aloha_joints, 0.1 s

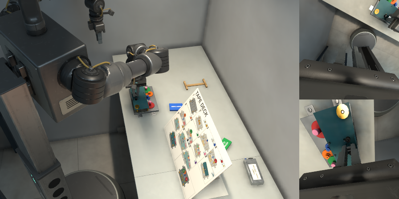R joints 73 -3 -112 72 -65 -10 -71, 477 -3 64, 0 0 -100, -85 53 0, 11. L joints 112 34 -116 125 -69 8 -22, 439 236 314, 0 0 -100, -34 -94 0, 19. Torso joints 931. Base. Camera -271 -908 1231, 48 51 -72, 73 -68 1
[1.957, 0.597, -2.022, 2.178, -1.209, 0.137, -0.384, 0.17, 1.282, -0.058, -1.946, 1.265, -1.143, -0.175, -1.239, 0.10, 0.931, 0.000, 0.000, 0.000]

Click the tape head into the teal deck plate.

[1.957, 0.597, -2.022, 2.179, -1.209, 0.137, -0.383, 0.17, 1.274, -0.061, -1.951, 1.253, -1.135, -0.176, -1.247, 0.00, 0.931, 0.000, 0.000, 0.000]
